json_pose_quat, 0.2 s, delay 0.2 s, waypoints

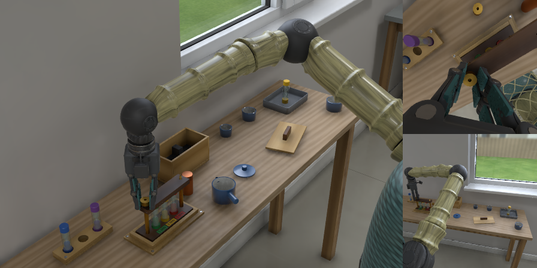R 720 118 137, 0 1 -100, -84 -55 -1, 23. Camera 11 980 1001, 45 -72 -52, -85 -53 -1
{"arm": {"position": [0.720, 0.118, 0.137], "rotation": [0.004, -0.879, 0.477, -0.001], "gripper": 0.023}}

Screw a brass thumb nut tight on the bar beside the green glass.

{"arm": {"position": [0.719, 0.117, 0.138], "rotation": [0.003, -0.755, 0.656, -0.002], "gripper": 0.035}}
